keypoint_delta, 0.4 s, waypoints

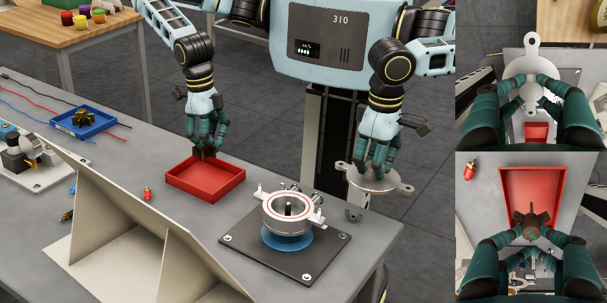R -45 634 1070, 15 98 -11, 60 0 80, 17, tips 19 -16 130, 19 17 130, -19 5 127, -19 -5 127. L 278 576 869, 0 100 0, -60 0 -80, 13, tips 19 15 129, 19 -15 130, -19 -14 129, -19 14 129. Base. Camera 756, -1 52 85, 100 1 0

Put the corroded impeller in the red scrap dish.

R490511513508501514490500491t500524488i500461476m500474482r500525482 L500498500509501511493501490t499478489i502538473m502537474r502463474 B500500500
